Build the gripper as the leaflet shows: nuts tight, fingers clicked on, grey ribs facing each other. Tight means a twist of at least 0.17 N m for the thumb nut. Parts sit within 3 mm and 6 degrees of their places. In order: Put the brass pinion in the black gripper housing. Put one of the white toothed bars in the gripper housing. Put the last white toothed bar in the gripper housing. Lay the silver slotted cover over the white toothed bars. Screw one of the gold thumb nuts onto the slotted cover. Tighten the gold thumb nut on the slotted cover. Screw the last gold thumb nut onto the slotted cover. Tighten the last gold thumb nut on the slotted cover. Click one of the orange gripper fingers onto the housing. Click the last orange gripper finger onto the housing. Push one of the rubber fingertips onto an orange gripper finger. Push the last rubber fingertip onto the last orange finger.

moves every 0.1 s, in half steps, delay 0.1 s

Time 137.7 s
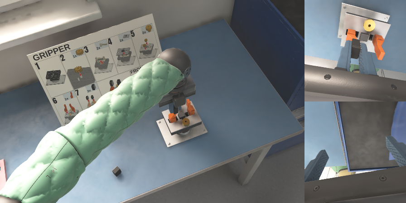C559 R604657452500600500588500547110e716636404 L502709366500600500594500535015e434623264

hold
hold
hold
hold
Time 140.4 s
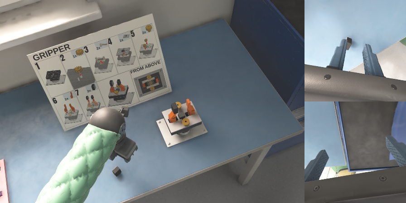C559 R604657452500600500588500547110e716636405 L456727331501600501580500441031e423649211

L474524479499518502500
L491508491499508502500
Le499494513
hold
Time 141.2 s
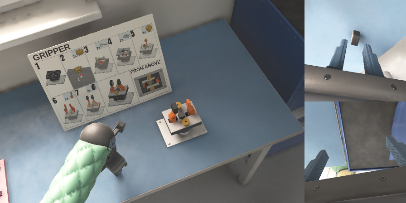C559 R604657452500600500588500547110e716636405 L452733329501600500574500432031e423652208

L503542499
L502528496
L501518498
L502506501e497510512
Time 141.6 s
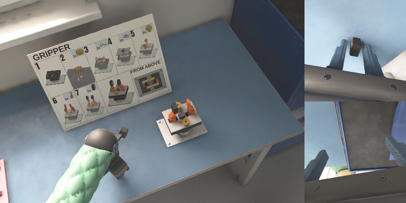C559 R604657452500600500588500547110e716636405 L452742329501600500573500431031e422654210

L503500499502500501469e499512513
Le498506508
hold
hold
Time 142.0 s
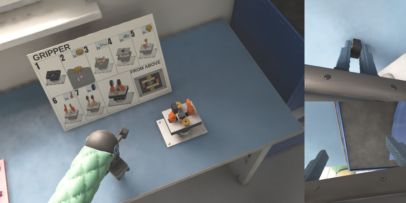C559 R604657452500600500588500547110e716636405 L452743329500600501573500431015e422656209

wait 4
L502496501
L504496502
hold
L503498499
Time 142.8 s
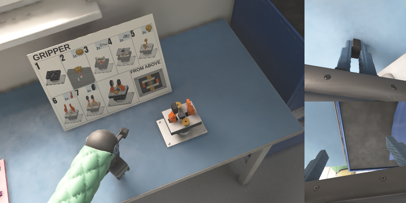C559 R604657452500600500588500547110e716636405 L452743329500600501573500431014e422656210

hold
L503494499
L515482507499492502500
L533464520500482500500
L560434541500470500500
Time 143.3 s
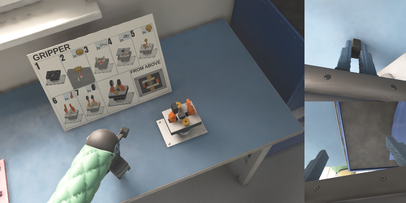C559 R604657452500600500588500547110e716636405 L453742330500600501574501433014e422655211

L583408558498458499500
L597396567498450499500e504438605
L600392569500446500500e512428611
L604386570500446500500e518428614
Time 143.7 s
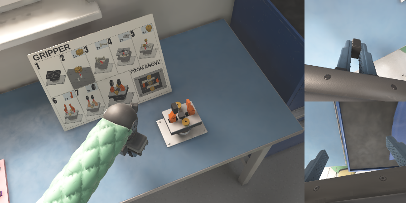C559 R604657452500600500588500547110e716636405 L472722343500600500592500461014e423642231

L605388568501446498500e526430616
L602398569501446498500e533430614
L604412570501444498500e540432618
L600442569500446500500e543444617
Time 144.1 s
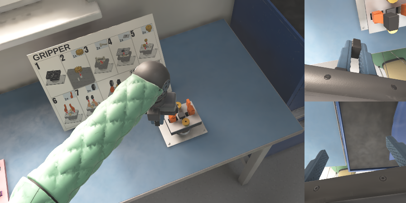C559 R604657452500600500588500547110e716636405 L491702356500600500600500495014e427631248

L592472563500450500500e544460611
L569500547501462498500e535480587
L544514529503476499500
L519512511503488499500
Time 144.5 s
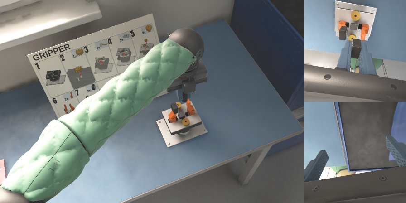C559 R604658453500600500588500547110e716636405 L510695369500600500595501530014e436620268

hold
hold
hold
hold
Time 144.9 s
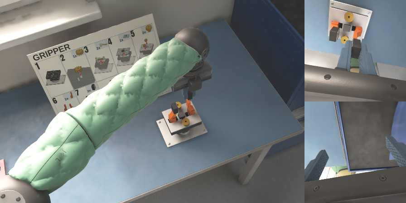C559 R604657452500600500588500547110e716636404 L512697371500600501594500535014e437620271

hold
hold
L497500497
hold
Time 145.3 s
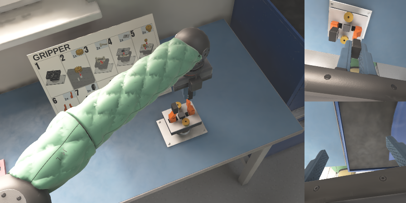C559 R604657453500600500588500547110e716636404 L512697371500600501594500535014e437620271

L497498497
hold
hold
L500510496
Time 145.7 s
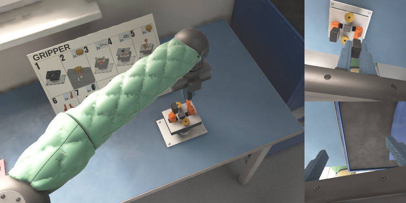C559 R604657452500600500588500547110e716636404 L512697371500600501594500535014e437620271

L500522496
L500522496
L500516496
L499514497
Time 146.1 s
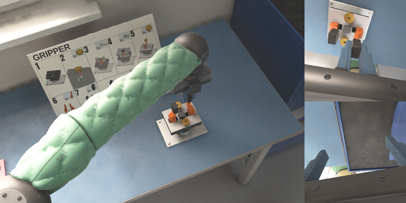C559 R604657452500600500588500547110e716636404 L512701371500600501594500535014e437622271

L499514497
hold
hold
hold
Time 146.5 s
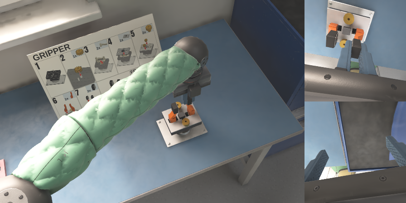C559 R604657452500600500588500547110e716636404 L512704371500600501594500535014e436624272

L499510497
L499520497
L499522497
L499518497e503510517
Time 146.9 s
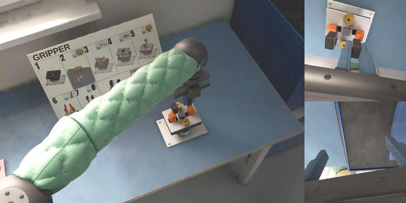C559 R604657452500600500588500547110e716636404 L512706371500600501594500535014e436625272

L499512497
L501506498500500500500
hold
L499502497500500500512
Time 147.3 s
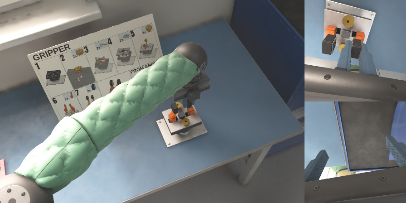C559 R604657452500600500588500547110e716636404 L512709371500600500594500535015e436626273

hold
hold
hold
hold
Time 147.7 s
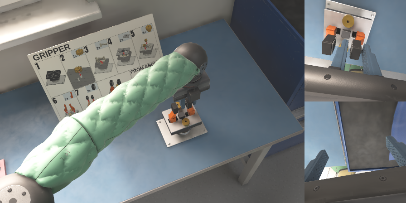C559 R604657452500600500588500547110e716636405 L512710371500600500594500535027e436626273

hold
hold
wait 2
L500496496
hold
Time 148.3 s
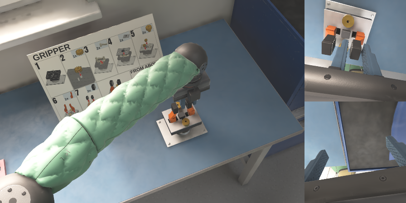C559 R604657452500600500588500547110e716636404 L512710371500600500594500535027e436626273

hold
hold
L499492497
L499482497
L499468497
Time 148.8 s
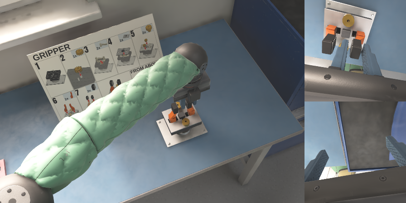C559 R604657452500600500588500547110e716636404 L512709370500600500594500535027e436625273

L497456497500500500508
L487450485e500486485
L470446470500500500533e492488461
L440446448e476500427
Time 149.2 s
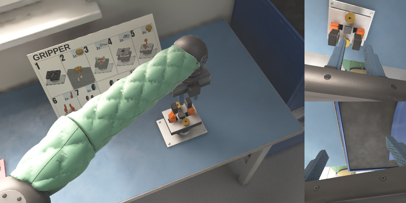C559 R604657453500600500588500547110e716636404 L510700369500600500594500535045e435622267

L417446426e467512399
L404448416e468516384
L407452420e475520392
L431464439e483520422
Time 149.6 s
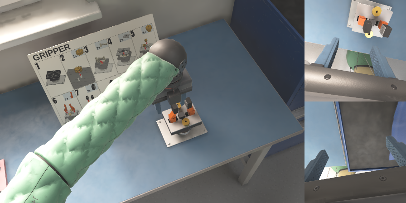C559 R604657452500600500588500547110e716636404 L495690356500600501594500535060e430623248

L457476460e492514456
L480488482
L494494495
hold
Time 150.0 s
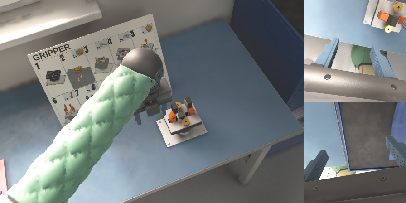C559 R604657452500600500588500547110e716636405 L485685347500600501594500535060e427626234

hold
hold
hold
hold
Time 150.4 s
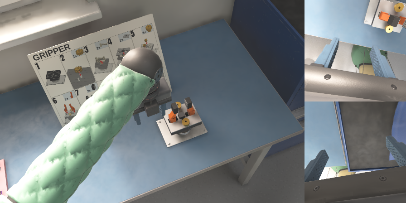C559 R604657452500600500588500547110e716636405 L484685347500600500594500535060e427626234

hold
hold
hold
hold
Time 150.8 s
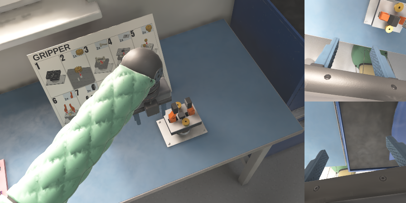C559 R604657452500600500588500547110e716636405 L484685347500600500594500535060e427626234

hold
hold
hold
hold
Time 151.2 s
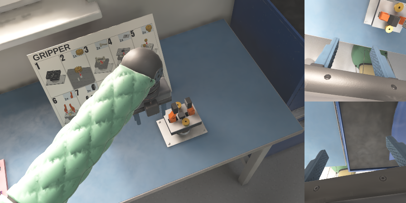C559 R604657452500600500588500547110e716636405 L485685347500600500594500535060e427626234

done
